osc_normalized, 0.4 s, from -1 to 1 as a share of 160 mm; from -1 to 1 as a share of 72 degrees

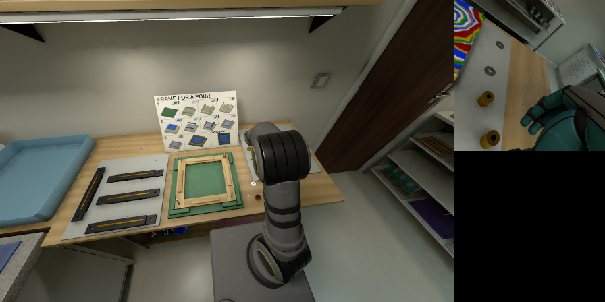R 377 -116 67, 0 0 -100, -51 -86 0, 29, tips 13 19 105, 18 61 106, 3 60 105. Base. Head -9 49. Camera 17 147 655, 65 -10 -75, -15 -99 0

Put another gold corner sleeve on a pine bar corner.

[0.093, -0.042, -0.158, 0.000, 0.000, 0.000, 0.28, 0.000, 0.000, 0.000, 0.000, 0.000, 0.000, 0.000, 0.000, 0.000, 0.000, 0.000, 0.000, 0.000, 0.000]
